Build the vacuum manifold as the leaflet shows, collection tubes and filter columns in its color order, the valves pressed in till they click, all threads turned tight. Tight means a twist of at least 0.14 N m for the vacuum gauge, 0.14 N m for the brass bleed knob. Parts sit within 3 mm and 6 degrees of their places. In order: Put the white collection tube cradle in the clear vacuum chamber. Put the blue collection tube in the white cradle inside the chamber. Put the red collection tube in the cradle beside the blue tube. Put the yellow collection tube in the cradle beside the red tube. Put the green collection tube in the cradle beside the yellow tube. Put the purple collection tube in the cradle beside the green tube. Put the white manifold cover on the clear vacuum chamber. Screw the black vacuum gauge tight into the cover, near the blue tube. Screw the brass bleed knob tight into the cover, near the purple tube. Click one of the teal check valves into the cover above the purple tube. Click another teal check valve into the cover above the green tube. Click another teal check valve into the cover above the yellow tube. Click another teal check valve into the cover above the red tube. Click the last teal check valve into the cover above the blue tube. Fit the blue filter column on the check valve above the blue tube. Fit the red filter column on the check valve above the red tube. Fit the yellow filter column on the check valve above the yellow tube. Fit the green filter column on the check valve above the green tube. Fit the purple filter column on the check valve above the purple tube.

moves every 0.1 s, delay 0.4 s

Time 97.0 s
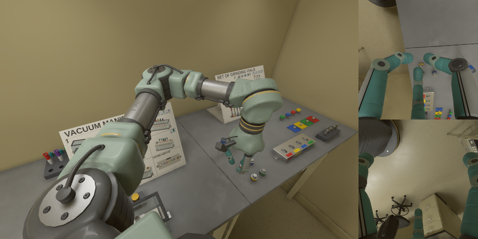C537 R631540190501600500572500431142t500416645i573542646m428542646e604514134 L552600330501600500419500559022t500519647i516491647m484490647e489546363 E552536

R497498499 E501500
E516506
E544517
L500500500 E578529
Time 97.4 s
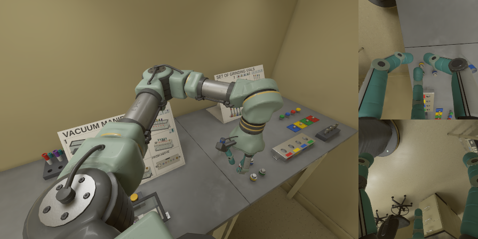C537 R631540190500600500572500431142t500416645i573542646m428542646e603514133 L551601330500600500419500559022t500519647i516491647m484490647e488546362 E551536

E603538
E610540
E595535
E563523
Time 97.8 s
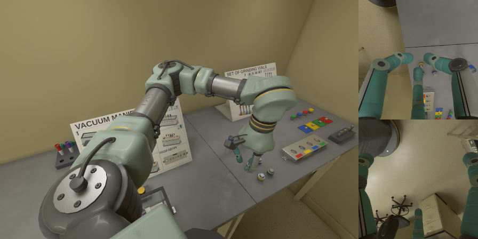C539 R627539179500600500566500425142t500416645i573542646m428542646e595513125 L561600326501600500425500566022t500519647i516491647m484490647e501545364 E557538

hold
hold
hold
hold
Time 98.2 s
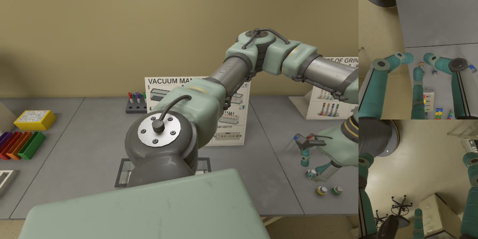C548 R596536135500600500528500404142t500416645i573542646m428542646e544510099 L597596296501600500460500591022t500519647i516491647m484490647e558542355 E581547

hold
hold
L498490512500499500500t500503500i503498500m498499500
L497481524t500511500i510494500m490495500
L496469539500497500500t500519500i517490500m483491500
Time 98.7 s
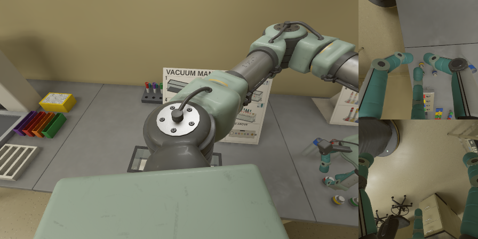C549 R589536129500600500521500402142t500416645i573542646m428542646e534509097 L601596289500600500466500594022t500519647i516491647m484490647e567541351 E586549

L494464548500497500500t500524500i522487500m478487500
L494460553500496500500t500527500i524486500m476486500
L494459554500496500500t500527499i525486499m475485499
L495458554500496500500t500527499i525486499m475486499
L495458553500496500500t500527499i525486499m475486499
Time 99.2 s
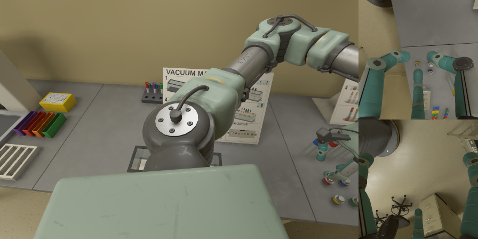C549 R589536129500600500521500402142t500416645i573542646m428542646e534509097 L601591296500600500465500594039t500529647i524486647m477487647e562538355 E586549

L494460554501496500500t500520500i519489499m481489499
L492462555501496500500t500513500
L488469558501495500500t500504500
L484478560500495500500
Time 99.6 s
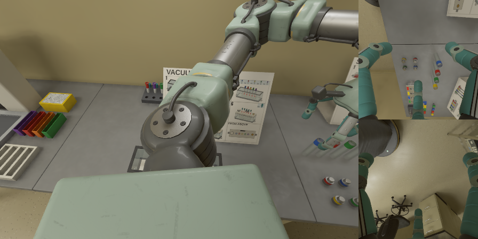C549 R589535129501600500521500402142t500416645i573542646m428542646e534509097 L600577314501600499461501592105t500562647i552470647m448470647e549531362 E586549

L480490562500494500500
L477499562501494500500
L475504562501493500500
L474506562501493500500
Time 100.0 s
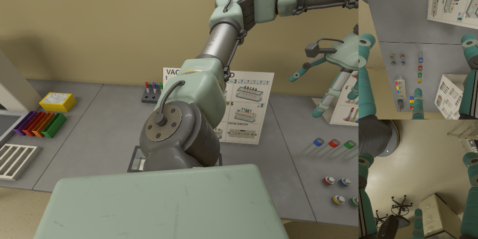C549 R589536129500600500521500402142t500416645i573542646m428542646e534509097 L597563334501600499456501590142t500583647i571459646m429459646e538526367 E586549

L474506562501493500500
L474506561501494501500
L474505561501494501500
L474505561501493501500
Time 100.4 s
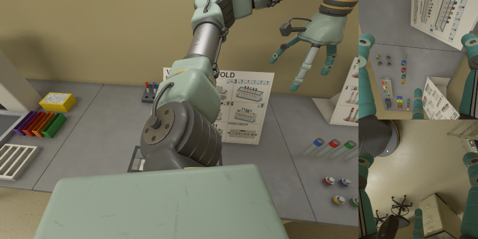C549 R589535129500600500521500402142t500416645i573542646m428542646e535509097 L590562356501600499449501586142t500582646i571459646m429459646e526528371 E586549

L474505561501493500500
L474506561501493500500
L474509561501493500500
L474513558501493500500
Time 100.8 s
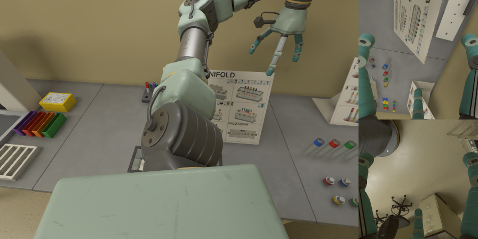C549 R589535129500600500521500402142t500416645i573542645m428542646e535509097 L581565381500600499442501581142t500582646i571459646m429459646e515533374 E586549

L475526550501493500500
L476539539501493500500
L479552527501494500500
L482558517502494500500
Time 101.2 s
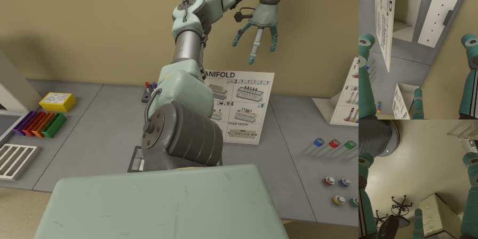C549 R589535129501600500521500402142t500416645i573542646m428542646e535509097 L573567400501600499436501577142t500582646i571459646m429459646e513535375 E586549

L484562511501494500500
L485562508501494500500
L485562508500494500500
L486560507501495499500
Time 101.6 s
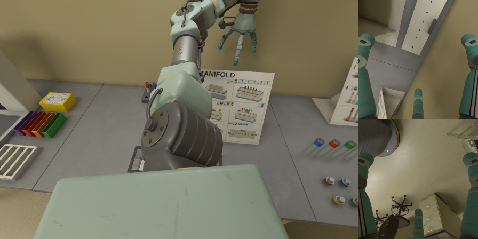C549 R589535129500600500521500402142t500416645i573542646m428542646e535509097 L565580416500600499430501571142t500582646i571459646m429459646e511540375 E586549

L489552505501496499500
L493540503
L497523501
hold
